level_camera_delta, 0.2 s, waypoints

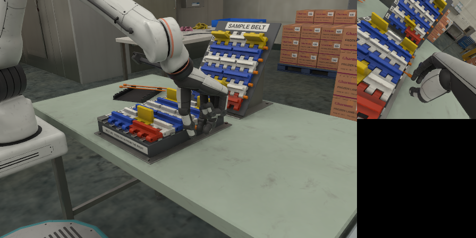R 43 342 775, 0 100 0, 73 0 69, 20, tips 21 45 177, 33 87 178, 9 87 178, -14 57 94, -30 55 85. Base. Camera 402, -1 37 93, 100 3 0

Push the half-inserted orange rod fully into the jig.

R487500515500501501501t500500500i500501500m500500500r500500499l500500500 B500499500
